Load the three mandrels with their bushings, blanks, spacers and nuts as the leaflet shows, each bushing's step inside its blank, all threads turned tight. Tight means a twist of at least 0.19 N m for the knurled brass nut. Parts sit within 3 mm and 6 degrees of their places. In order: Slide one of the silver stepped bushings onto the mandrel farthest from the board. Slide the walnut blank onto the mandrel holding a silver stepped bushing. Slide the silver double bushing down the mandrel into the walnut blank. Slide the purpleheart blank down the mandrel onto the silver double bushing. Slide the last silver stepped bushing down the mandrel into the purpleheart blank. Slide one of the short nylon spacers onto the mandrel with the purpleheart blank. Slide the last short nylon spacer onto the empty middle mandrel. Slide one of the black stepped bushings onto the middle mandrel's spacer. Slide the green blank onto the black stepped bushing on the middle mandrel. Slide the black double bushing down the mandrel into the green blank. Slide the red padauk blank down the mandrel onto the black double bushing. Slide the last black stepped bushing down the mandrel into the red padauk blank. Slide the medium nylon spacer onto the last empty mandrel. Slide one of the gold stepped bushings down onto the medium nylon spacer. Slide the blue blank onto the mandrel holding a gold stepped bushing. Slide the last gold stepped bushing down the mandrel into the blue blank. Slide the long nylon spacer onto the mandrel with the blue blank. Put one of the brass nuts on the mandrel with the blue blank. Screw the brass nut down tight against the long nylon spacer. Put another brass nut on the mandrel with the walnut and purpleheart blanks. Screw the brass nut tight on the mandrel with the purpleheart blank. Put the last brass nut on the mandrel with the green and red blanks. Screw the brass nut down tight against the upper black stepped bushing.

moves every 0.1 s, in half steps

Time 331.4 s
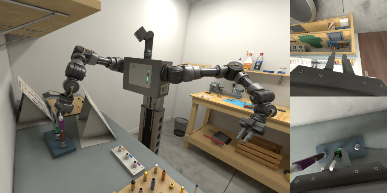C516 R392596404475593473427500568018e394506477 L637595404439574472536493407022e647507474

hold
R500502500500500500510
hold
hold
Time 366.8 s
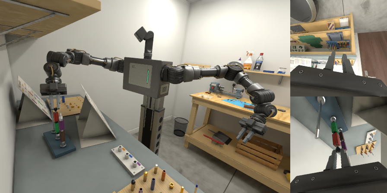C516 R394573403532579447585500552013e369510502 L637595404439574472536493407022e647507474

R498526500
R498514502
hold
R500500502502500502500
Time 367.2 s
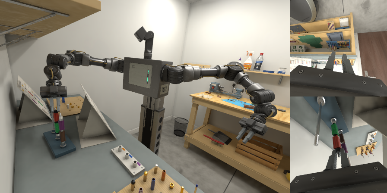C516 R394576403532578447585500552013e368512502 L637595404439574472536493407022e647507474

hold
hold
R500500502500500500510
hold
hold
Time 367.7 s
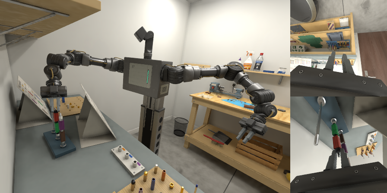C516 R394576403532579448585500552017e369512502 L637595404439574472536493407022e647507474

hold
hold
hold
R498492500
R498478502
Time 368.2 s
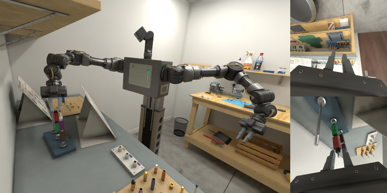C516 R394576403532579448585500552023e369512502 L637595404439574472535493407022e647507474

R489468514500500500503
R472466535e481476539
R453468561e469476563
R439470580498500500500e463476582
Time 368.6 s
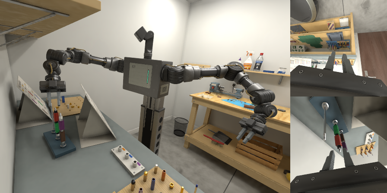C516 R390570407532579448585500552026e366507509 L637596404439574472536493407022e647507474

R431474595e459486597
R432480601498500502500e462492604
R435488606e467498607
R441492608498500502500e473502609
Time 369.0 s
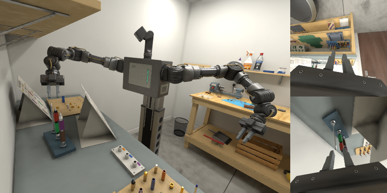C516 R376565428531578446585502552026e358505529 L637595404439574472535493407022e647507474

R444500610e479506610
R452506612498498502500
R457516615
R463522617498500502500
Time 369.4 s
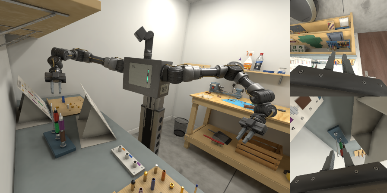C516 R366566450530578445585504552026e355508551 L637595404439574472535493407022e647507474

R472528615
R480534616500498500500
R488540616
R496546616
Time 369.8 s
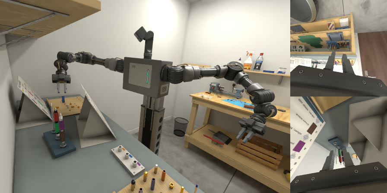C516 R362571470530577444585505553026e356514573 L637595404439574472535493407022e647507474

R505550614502498498500
R512554611
R516556608502496498500
R523560608502496498500
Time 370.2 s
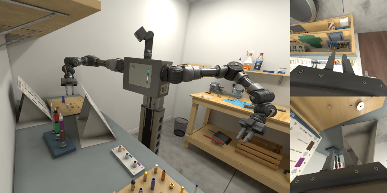C516 R363582495531578446584504554026e362520592 L637595404439574472536493407022e647507474

R527560607502496498500
R531560606503498497500
R533560606505498497500
R536558605e557524572
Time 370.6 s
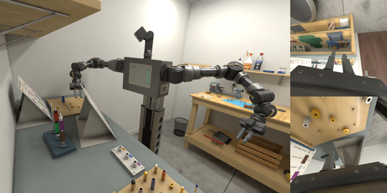C516 R369594516534578448583501555026e371525608 L637595404439574472536493407022e647507474

R536556603502496498500e558522569
R539556601e561520567
R536550594e557510558
R530540576e551512548
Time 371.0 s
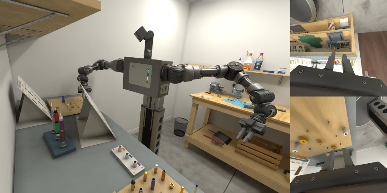C516 R377605536535578449582500557026e383529621 L637595404439574472535493407022e647507474

R519524551
R510514527
R502504509
hold
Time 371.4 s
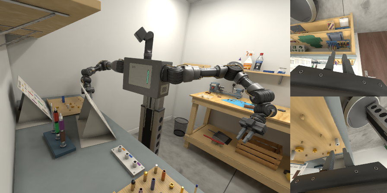C516 R379608543535579449582500557026e388529626 L637595404439574472536493407022e647508474

hold
hold
R500522500
R500542500
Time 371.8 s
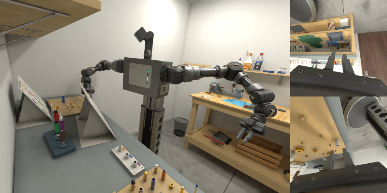C516 R379609543535579449582500557026e388529625 L637595404439574472536493407022e647508474

R500546500
R500534502
R502518502502500500500
hold
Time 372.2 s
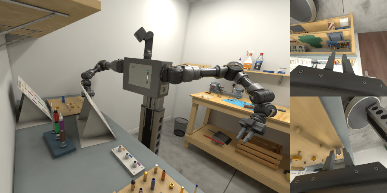C516 R379617543535579449582500557026e385529623 L636595404439574472535493407022e647508474

R500500500
R498500500500500500482
hold
hold
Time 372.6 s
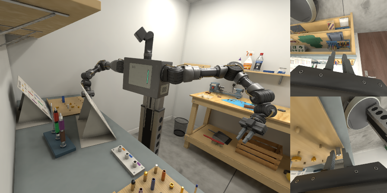C516 R379617543535579450582500557015e385529623 L637595404439574472535493407022e647508474

hold
R500498500
R500480498
R495460493
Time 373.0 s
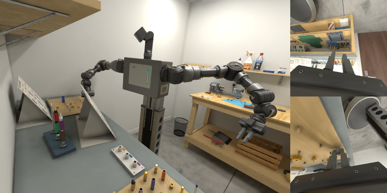C516 R379616543535579450582500557012e385529623 L637595404439574472536493407022e647508474

R482446469
R466440443
R454444416500500502500
R449452400
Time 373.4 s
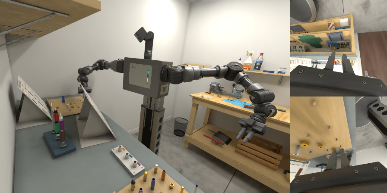C516 R374605533535579450582500557012e380528618 L637595404439574472536493407022e647508474

R451458392500502502500
R455458389500502502500
R462458387499502504500
R468458386501502504500e445472408
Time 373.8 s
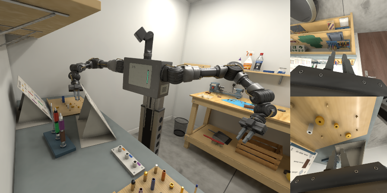C516 R365596512533580449583501556012e367525602 L637595404439574472536493407022e647508474

R475460386e450466403
R479458383500502502500
R488458382500502502500
R496456384
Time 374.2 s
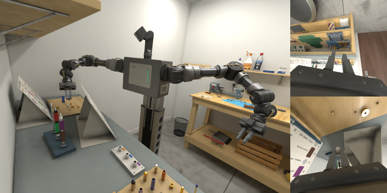C516 R360588489532580449583502555012e358519583 L637595404439574472535493407022e647507474

R504454384
R512452384498502500500e481470401
R520452384e487470403
R526454387498502498500e493470402
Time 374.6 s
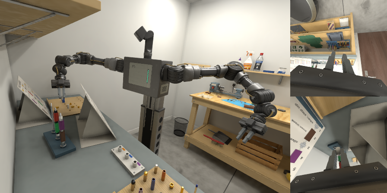C516 R362579466531580449584502554012e354513563 L637595404439574472536493407022e647507474

R532456388e501470398
R535456389498502498500
R542458388
R546462389498502498500
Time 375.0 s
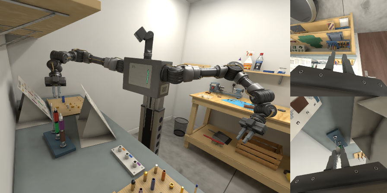C516 R369571444532579448584501554012e355508543 L637595404439574472536493407022e647507474

R546470387
R543478391500502498500
R536488406
R525496426
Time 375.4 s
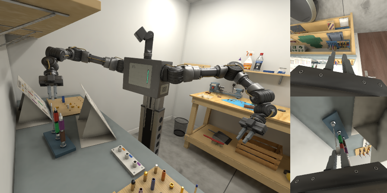C516 R378566423533579449585499553012e360505522 L637595404439574472536493407022e647507474

R512500456
R504500482
R498500498
hold
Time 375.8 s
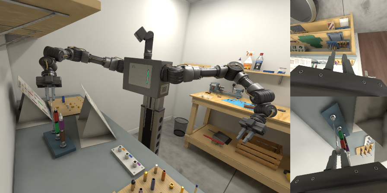C516 R379566417533579448585500553012e362506516 L637595404439574472535493407022e647507474

hold
hold
hold
R500504500
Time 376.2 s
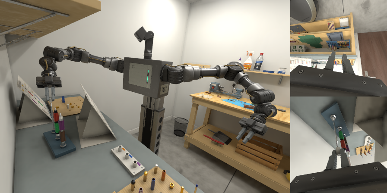C516 R379567417533579448585500553012e362506517 L637595404439574472536493407022e647508474

R500508500
R500510500
R500510500
R500512500
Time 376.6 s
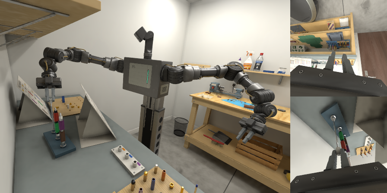C516 R379568417533579448585500553012e362507516 L637595404439574472536493407022e647507474

R500512502
hold
hold
hold
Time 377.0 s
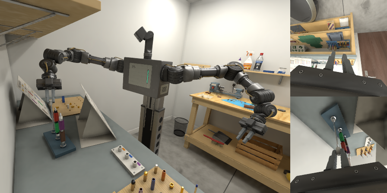C516 R379570417533579448585500553012e362508516 L637595404439574472536493407022e647508474

hold
hold
R500520500e498506502
R500544500e496520501
R500574500e494538499
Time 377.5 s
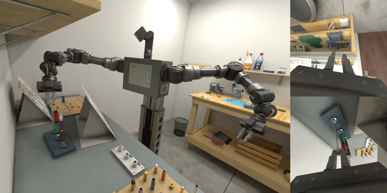C516 R379575417532579448585500553012e362509516 L637595404439574472536493407022e647507474

R500594500e495550495
R500604500
R500604500
R500602500
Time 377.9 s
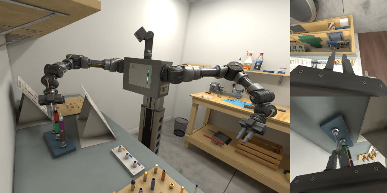C516 R379595417533579448585500553012e361520514 L637595404439574472536493407022e647507474

R500592500
R500572500
R500546500
R500524500
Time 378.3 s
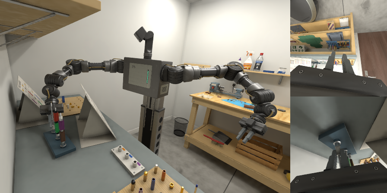C516 R379607418533579448585499553012e362529513 L637595404439574472536493407022e647507474

hold
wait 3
R498500500
hold
hold
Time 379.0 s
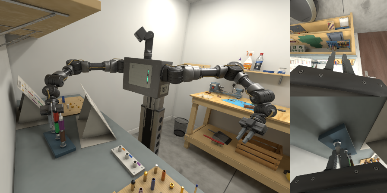C516 R379608417533579448585500553012e363530512 L637595404439574472536493407022e647508474

hold
R500500500
hold
hold
hold
R500500500500500500510
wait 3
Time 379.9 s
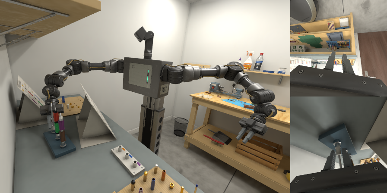C516 R379608417533579448585500553022e363530512 L637595404439574472536493407022e647507474

R497500503
R490498518
R479496536
R472492553
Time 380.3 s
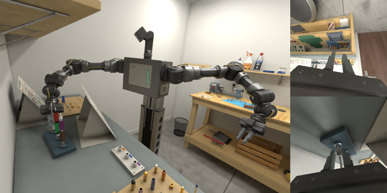C516 R377607420532579448585500553022e361529516 L637595404439574472536493407022e647507474

R466486568500498500506
R464480588
R462476606502496498500
R463478617502496498500e475470603
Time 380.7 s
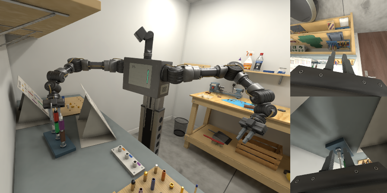C516 R370604436533579449584500554028e356526531 L637595404439574472535493407022e647508474

R462480621504496499500e483470603
R463486619504496499500
R463490619505496497500
R463494619505496497500
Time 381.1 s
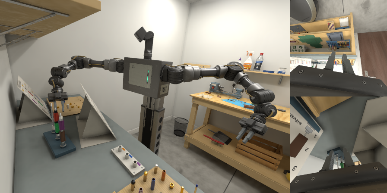C516 R364601457534580451583498555028e353522551 L637595404439574472536493407022e647508474

R462496621504496499500
R462500621502494498500
R460502620500492498500
R461506618500492500500
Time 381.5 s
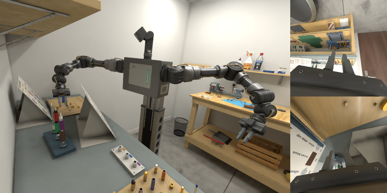C516 R356600483537581454581497559028e355522570 L637595404439574472536493407022e647508474

R461508616500492500500
R462512614498492500500
R462514614496492499500
R459518616496492501500
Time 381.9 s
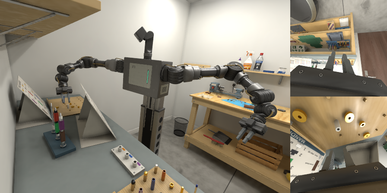C516 R349602503539580454578497562028e359523584 L637595404439574472536493407022e647508474

R459518616496492501500
R462522614498494502500
R463522609498494500500
R469520591
